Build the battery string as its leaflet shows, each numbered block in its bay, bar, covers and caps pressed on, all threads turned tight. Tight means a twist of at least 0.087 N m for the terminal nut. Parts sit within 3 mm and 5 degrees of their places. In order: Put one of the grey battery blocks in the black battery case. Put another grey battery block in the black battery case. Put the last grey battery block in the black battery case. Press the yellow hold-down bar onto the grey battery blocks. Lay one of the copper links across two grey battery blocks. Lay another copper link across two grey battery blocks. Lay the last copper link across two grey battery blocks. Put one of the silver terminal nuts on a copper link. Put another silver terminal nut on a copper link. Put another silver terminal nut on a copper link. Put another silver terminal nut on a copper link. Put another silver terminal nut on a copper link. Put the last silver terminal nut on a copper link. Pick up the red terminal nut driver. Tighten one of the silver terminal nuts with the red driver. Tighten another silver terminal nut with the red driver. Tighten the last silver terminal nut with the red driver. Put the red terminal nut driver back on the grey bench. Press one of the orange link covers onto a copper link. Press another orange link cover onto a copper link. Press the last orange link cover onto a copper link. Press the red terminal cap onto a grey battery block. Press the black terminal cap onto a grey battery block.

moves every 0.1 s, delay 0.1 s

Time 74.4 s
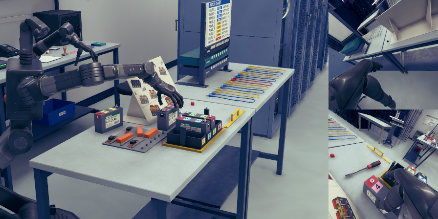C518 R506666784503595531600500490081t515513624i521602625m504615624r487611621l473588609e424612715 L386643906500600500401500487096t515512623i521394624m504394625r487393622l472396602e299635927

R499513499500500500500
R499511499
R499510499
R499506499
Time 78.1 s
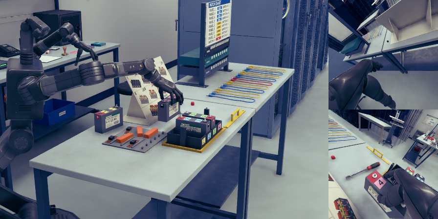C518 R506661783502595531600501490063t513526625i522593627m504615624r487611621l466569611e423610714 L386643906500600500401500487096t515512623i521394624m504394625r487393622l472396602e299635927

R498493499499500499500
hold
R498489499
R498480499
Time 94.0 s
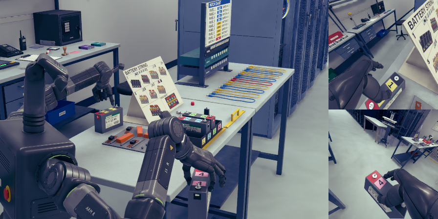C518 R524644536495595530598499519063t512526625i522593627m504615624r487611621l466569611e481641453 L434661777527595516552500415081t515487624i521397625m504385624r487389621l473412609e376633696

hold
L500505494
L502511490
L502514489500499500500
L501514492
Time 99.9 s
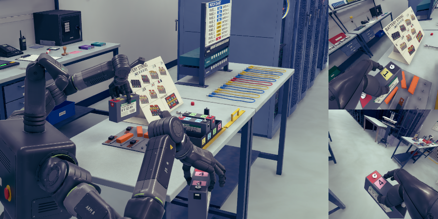C518 R524644536495595530598500519063t512526625i522593627m504615624r487611621l466569611e481640453 L461644731526595515550500413063t513475626i522408628m504385624r487389621l466432612e386626694

Re503502502 L516487466e514478493
Re504504503 L516488467499501501500e515477491
Re505502503 L517487468500501500500e515476490
L517486467e515476488
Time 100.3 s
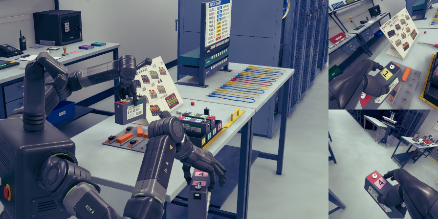C518 R524644536495595530598500519063t512526625i522593627m504615624r487611621l466569611e480640452 L469642717526595514549499413063t513475626i522408628m504385624r487389621l466432612e392618691

L516486467500501501500e517475486
L516484467499501501500e517471483
L515487467499501501500e518474482
L516487468e518474480
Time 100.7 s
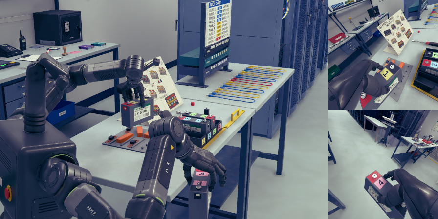C518 R524644536495595530598499519063t512526625i522593627m504615624r487611621l466569611e481641453 L477639704526595514548499412063t513475626i522408628m504385624r487389621l466432612e399609686

L516486469500501500500e518473478
L516486468e519471474
L515486468500501501500e519473472
L514487469e519478473
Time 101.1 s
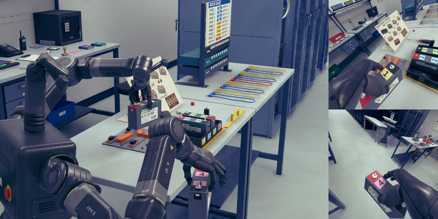C518 R524644536495595530598500519063t512526625i522593627m504615624r487611621l466569611e481640453 L485637690527595513546499411063t513475626i522408628m504385624r487389621l466432612e407598677

L512487473499501500500e517485478
L509489480e514491483
L504491488e509493487
Le505495492
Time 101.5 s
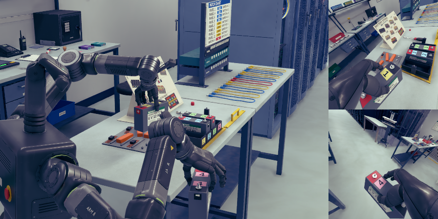C518 R524644536495595530598500519063t512526625i522593627m504615624r487611621l466569611e481640453 L492635679527596512545498411063t513475626i522408628m504385624r487389621l466432612e413592669

hold
hold
hold
hold
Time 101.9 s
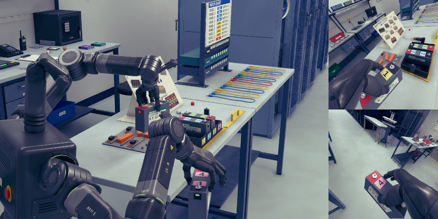C518 R524644536495595530598500519063t512526625i522593627m504615624r487611621l466569611e481640453 L493635678527596512545498411063t513475626i522408628m504385624r487389621l466432612e414591667

hold
L496492498
hold
hold
L496493500501500501500
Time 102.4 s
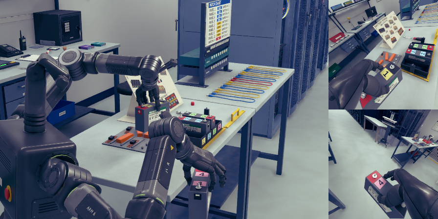C518 R524644536495595530598500519063t512526625i522593627m504615624r487611621l466569611e481640453 L492634677527596512545498411063t513475626i522408628m504385624r487389621l466432612e414591667

L496493500
B500499500
B501496503
B502491507
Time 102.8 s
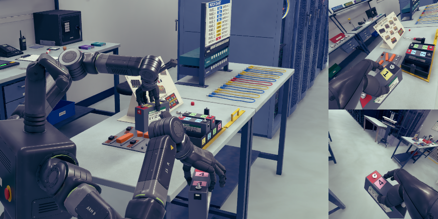C518 R524644536495595530598500519063t512526625i522593627m504615624r487611621l466569611e481640453 L492634677527596513545499411063t513475626i522408628m504385624r487389621l466432612e414590667

B504485513
B506480518
B507473523
B508468527
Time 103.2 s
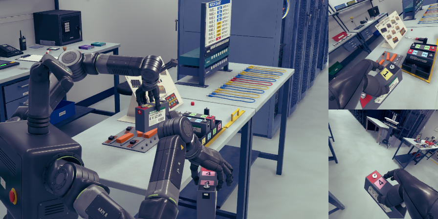C518 R530644537493595530597499523063t512526625i522593627m504615624r487611621l466569611e489641452 L493634677526596514549499413063t513475626i522408628m504385624r487389621l466432612e415590663

B510462532
B512458536
B513453540
B514448545
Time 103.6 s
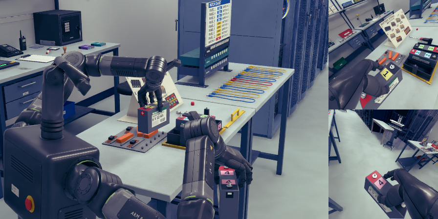C518 R545644538491595529595499533063t512526625i522593627m504615624r487611621l466569611e511641450 L494634674525596516557499418063t513475626i522408628m504385624r487389621l466432612e418590654

B516445548
B517441550
B517439551
B518438553
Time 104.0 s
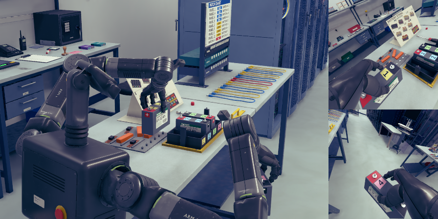C518 R567644544486595527589500546063t512526625i522593627m504615624r487611621l466569611e544640452 L497634671522596520568499427063t513475626i522408628m504385624r487389621l466432612e424590641

B519436556
B519435556
B519434557
B519435556
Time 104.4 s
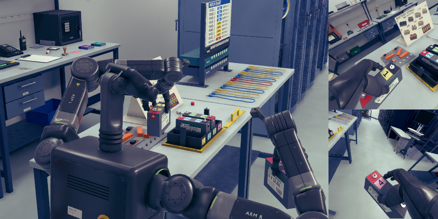C518 R589644555482595525580499560063t512526625i522593627m504615624r487611621l466569611e582640460 L499634669518596523580499439063t513475626i522408628m504385624r487389621l466432612e432591627

B519436555
B519437554
B518440552
B517442550
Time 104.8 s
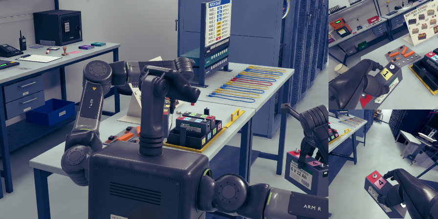C518 R611644569478595522569500572063t512526625i522593627m504615624r487611621l466569611e619640474 L504634666514596526588499453063t513475626i522408628m504385624r487389621l466432612e443591614

B516444548
B514448545
B513451542
B512456538
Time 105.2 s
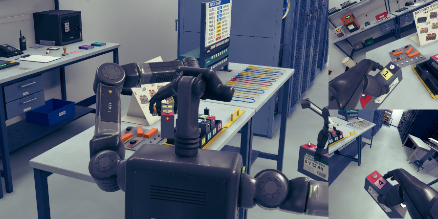C518 R626644583476595518559500581063t512526625i522593627m504615624r487611621l466569611e648640491 L506634665511596527594499466063t513475626i522408628m504385624r487389621l466432612e454590605

B511461533
B509467528
B507471524
B506478519
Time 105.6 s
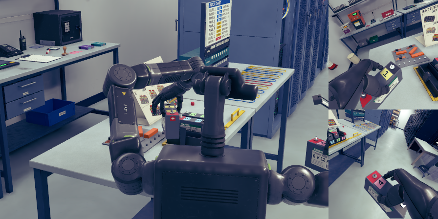C518 R636644594474595516551500586063t512526625i522593627m504615624r487611621l466569611e668640506 L509634664508596528597499475063t513475626i522408628m504385624r487389621l466432612e463590599

B504484514
B502490509
B501495504
B502496503
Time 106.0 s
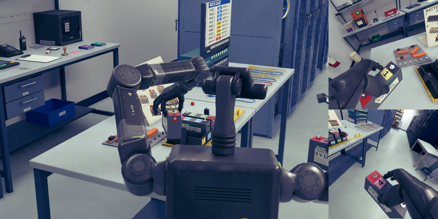C518 R639644599473595515548500588063t512526625i522593627m504615624r487611621l466569611e675640513 L510634664507596529598499478063t513475626i522408628m504385624r487389621l466432612e467590597

B504494505
B506488509
B509482513
B512477517
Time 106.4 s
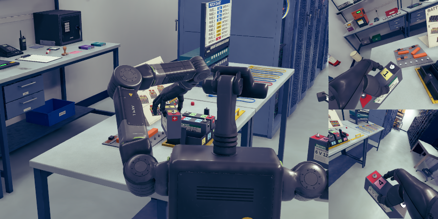C518 R640644602473595514546499589063t512526625i522593627m504615624r487611621l466569611e679640516 L509634665507596529598499480063t513475626i522408628m504385624r487389621l466432612e469590597

B515472521
B517467524
B519463528
B521459531
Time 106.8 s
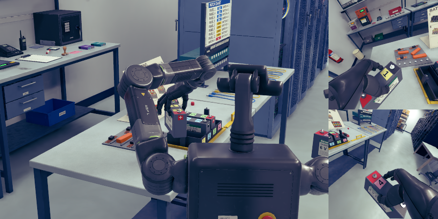C518 R648644614472595513540500592063t512526625i522593627m504615624r487611621l466569611e690640529 L514634668505596529599499487063t513475626i522408628m504385624r487389621l466432612e477591598

B524454534
B527451537
B529448540
B530445542
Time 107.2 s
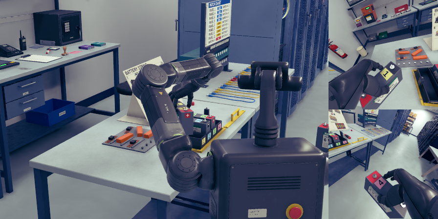C518 R658644633471595510530499595063t512526625i522593627m504615624r487611621l466569611e708640553 L519634673502596529600499497063t513475626i522408628m504385624r487389621l466432612e489590600

B532441544
B534439546
B535438547
B535436548
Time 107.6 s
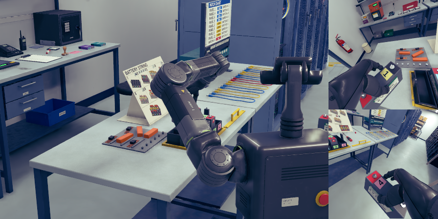C518 R668644660470595506518499598063t512526625i522593627m504615624r487611621l466569611e727640586 L524634681498596529599499510063t513475626i522408628m504385624r487389621l466432612e504591604

B535436549
B537434551
B537435549
B537434549
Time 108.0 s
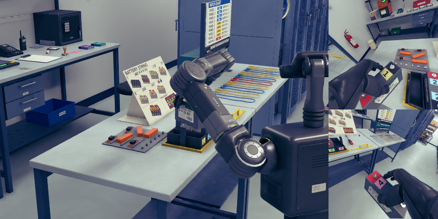C518 R674644691470595501503499600063t512526625i522593627m504615624r487611621l466569611e744640626 L529634691493596529597499525063t513475626i522408628m504385624r487389621l466432612e520591611

B536434550
B535435549
B535437548
B534439547
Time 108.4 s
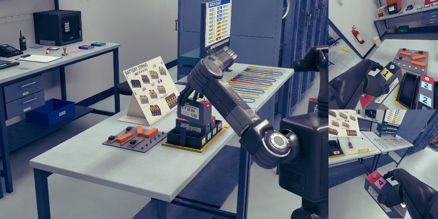C518 R676644722470595497488500599063t512526625i522593627m504615624r487611621l466569611e755640668 L533634702489596527592499538063t513475626i522408628m504385624r487389621l466432612e535591621

B533440546
B532442544
B530446541
B528449538
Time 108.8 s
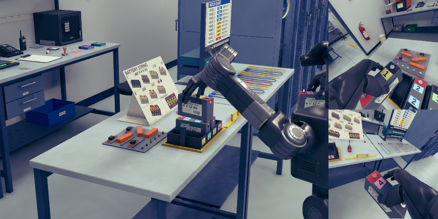C518 R673644751470595493475500597063t512526625i522593627m504615624r487611621l466569611e758640708 L534634711486596526586499550063t513475626i522408628m504385624r487389621l466432612e547591632

B526451537
B524456534
B521461530
B519464527
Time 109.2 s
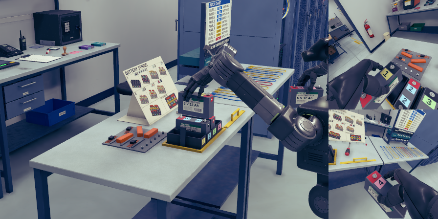C518 R669644773471595490465500594063t512526625i522593627m504615624r487611621l466569611e758640740 L534634719483596524581499559063t513475626i522408628m504385624r487389621l466432612e556590641

B516468524
B514473520
B511478516
B508484512
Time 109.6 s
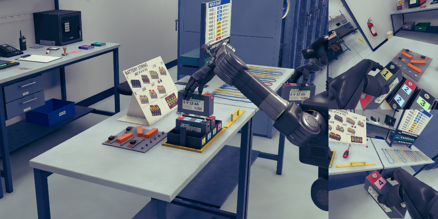C518 R665644787472595488459500591063t512526625i522593627m504615624r487611621l466569611e755640762 L534634723482596523576499565063t513475626i522408628m504385624r487389621l466432612e561590648

B506489508
B503494504
hold
hold
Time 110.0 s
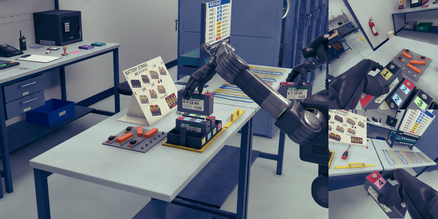C518 R663644791472595487457500590063t512526625i522593627m504615624r487611621l466569611e754640770 L534634725481596523575499566063t513475626i522408628m504385624r487389621l466432612e563590651

hold
hold
hold
hold
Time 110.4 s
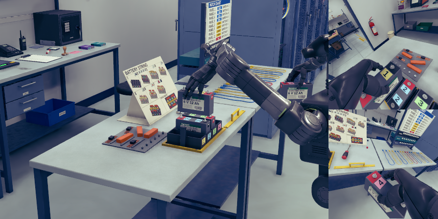C518 R663644790472595487457499590063t512526625i522593627m504615624r487611621l466569611e754640769 L534634725481596523575499566063t513475626i522408628m504385624r487389621l466432612e563590651

hold
hold
L499487496
L495485495
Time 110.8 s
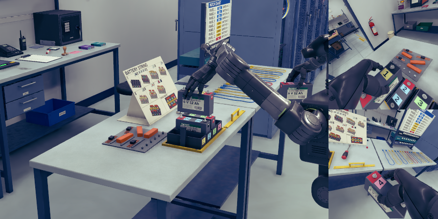C518 R663644790472595487457500590063t512526625i522593627m504615624r487611621l466569611e754640769 L534634725481596522575499566063t513475626i522408628m504385624r487389621l466432612e563590651

L487497493
L480515490
L475527489500499500500
L474527490
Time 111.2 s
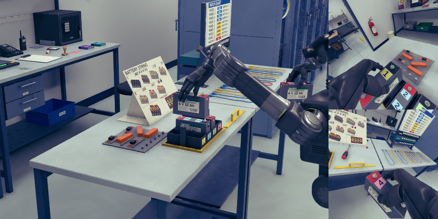C518 R664644791472595487457500590063t512526625i522593627m504615624r487611621l466569611e754640769 L527638723481596522575499566063t513475626i522408628m504385624r487389621l466432612e561592650

L479522491e491513497
L487517493500500500500e493511498
L494516493e495509500
L497516493e496508502
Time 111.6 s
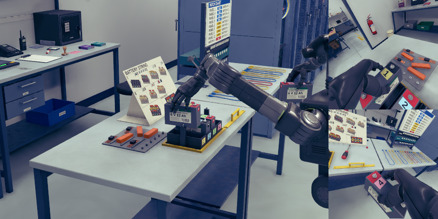C518 R664644791472595487457499590063t512526625i522593627m504615624r487611621l466569611e755640769 L520648722481595524575498566064t515476626i522408628m504385624r487389621l467435612e557599648

L497517494e497507503
Le499504503
hold
hold
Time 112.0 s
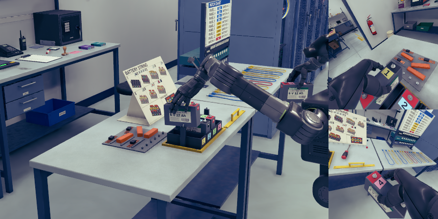C518 R664644791472595487457500590063t512526625i522593627m504615624r487611621l466569611e754640770 L519649722480595524575499566064t519476626i524409628m504385624r487389621l468437611e556599648

hold
hold
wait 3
L503516492499500499500
L506520492500501500500
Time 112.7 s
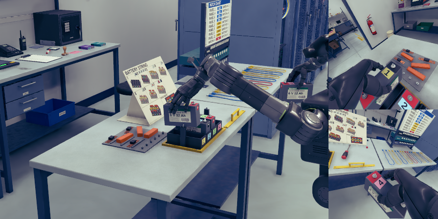C518 R664644791472595487457500590063t512526625i522593627m504615624r487611621l466569611e754640770 L519649722480595524575499566064t519476626i524409628m504385624r487389621l468437611e556599648

L508523491500502501500
L508524491500502501500
L507526491499502500500
L507528491499502499500
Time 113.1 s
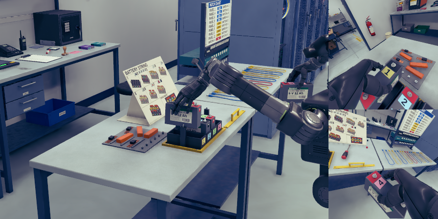C518 R664644791472595487457499590063t512526625i522593627m504615624r487611621l466569611e754640770 L522650722477593527577500564064t523475626i525408628m504385624r487389621l469437611e556599646

L508528489499501499500
L508528488500501499500t489463487
L505526487
hold
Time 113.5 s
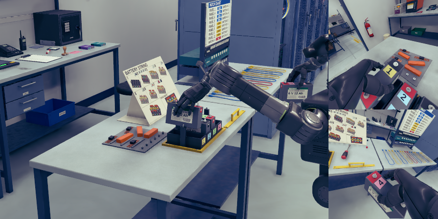C518 R664644791472595487457500590063t512526625i522593627m504615624r487611621l466569611e754640770 L525653723475592529579502562064t528476626i526408628m504385624r487389621l471435611e555599645

hold
L499523488499499497500
hold
hold
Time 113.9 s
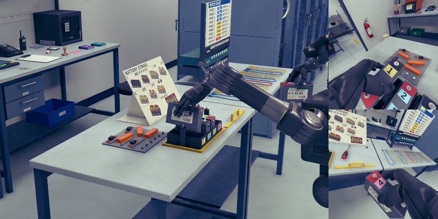C518 R664644791472595487457500590063t512526625i522593627m504615624r487611621l466569611e754639770 L526653723475592529579502561064t530476625i526409628m504385624r487389621l472435611e555600645

hold
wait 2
L499525486502499496500
L500527485504499494500
L500529484505498493500e492511491
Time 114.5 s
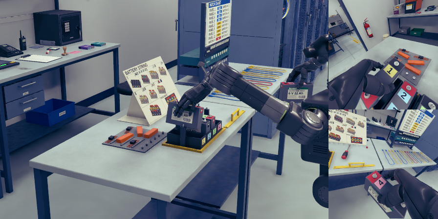C518 R664644791472595487457500590063t512526625i522593627m504615624r487611621l466569611e754639770 L526653723475592531579501561064t530476625i526409628m504385624r487389621l472435611e555600644

L500530484505498492500e492511490
L499495497499500500500
hold
hold
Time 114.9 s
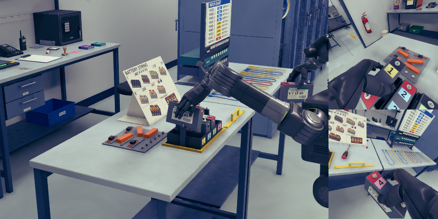C518 R664644790472595487457499590063t512526625i522593627m504615624r487611621l466569611e754639770 L526652722478592533579496561064t528476625i524409628m504385624r487389621l471434612e555600642

hold
hold
hold
hold
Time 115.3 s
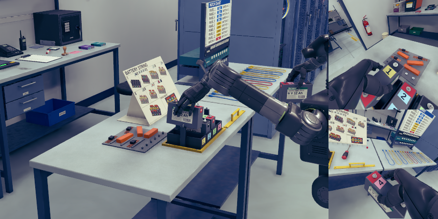C518 R663644790472595487457500590063t512526625i522593627m504615624r487611621l466569611e754640770 L525651722477591533579498561063t523475626i522409628m504385624r487389621l466433612e555599643

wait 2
R501494498
L502502496
L502499496
L502496497
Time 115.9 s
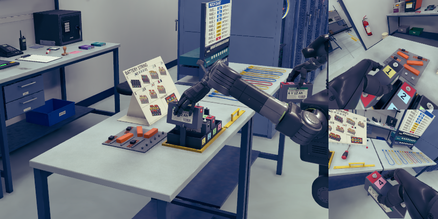C518 R664644791472595487457499590063t512526625i522593627m504615624r487611621l466569611e754640770 L525651722477591533579498561063t523474626i522409628m504385624r487389621l466433612e555599643

L503494498
L504493499
L504493499
hold
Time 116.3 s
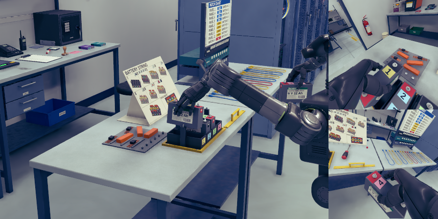C518 R663644790472595487457500590063t512526625i522593627m504615624r487611621l466569611e754640770 L525651723477592533579498561062t521473626i522408628m504385624r487389621l464432612e555599643

L502493498
hold
Lt496465487
hold
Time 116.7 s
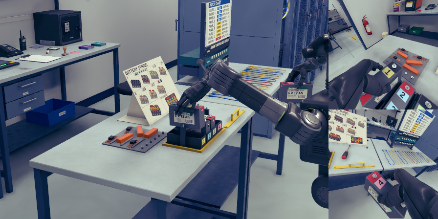C518 R663644791472595487457499590063t512526625i522593627m504615624r487611621l466569611e755641769 L526651723478592533579497561062t518473626i522408628m504385624r487389621l462433611e555599644

L502495497
L502499496501498501500
L503503495502496503500
L503505494502495503500
L503504495502495503500
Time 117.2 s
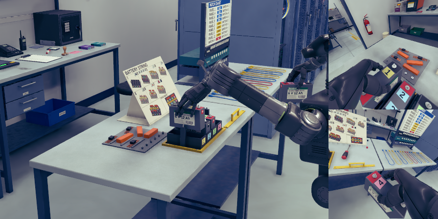C518 R663644791472595487457499590063t512526625i522593627m504615624r487611621l466569611e755641769 L526653723475591534577497563062t517473626i522408628m504385624r487389621l462433611e555599644

L502500496
hold
hold
hold
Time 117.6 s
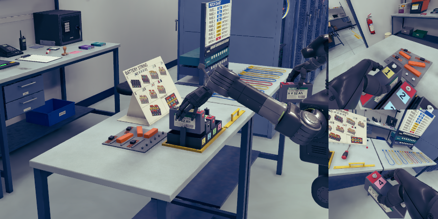C518 R663644791472595487457500590063t512526625i522593627m504615624r487611621l466569611e755641769 L526655722471589535575498566062t517473626i522408628m504385624r487389621l462433611e555600645

hold
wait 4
L501498496
L501502496500499500500
L501506496
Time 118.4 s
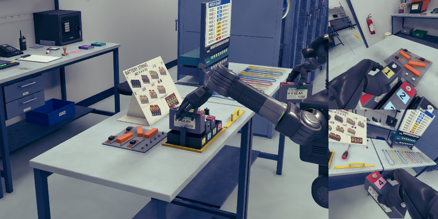C518 R663644791472595487457500590063t512526625i522593627m504615624r487611621l466569611e755641769 L526656722471589535575498566062t517473626i522408628m504385624r487389621l462433611e555601645

L501506497
L502506497e500503505
L502505497e500503505
L502501497e500502504
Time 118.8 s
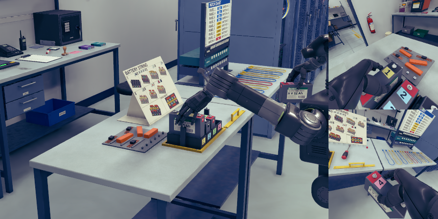C518 R663644791472595487457500590063t512526625i522593627m504615624r487611621l466569611e755641769 L526661722471589535574498567062t517473626i522408628m504385624r487389621l462433611e554603645

Le501499503
hold
hold
L501500497
